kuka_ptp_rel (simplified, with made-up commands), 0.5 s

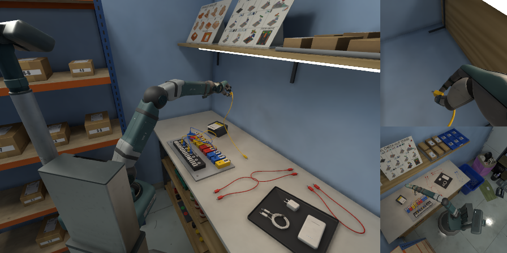R joints 28 31 70 1 -25, 751 -369 389, 47 -53 -70, 81 -5 58, 1, tips 16 35 124, 16 59 125, 7 45 63. Torso joints 603. Base. Camera -438 -438 742, 86 25 -45, 26 -96 -3

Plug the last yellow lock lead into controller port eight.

PTP_REL {A1 -4.08, A2 -7.68, A3 19.94, A4 -3.17, A5 -6.54}
GRIP(0.0)
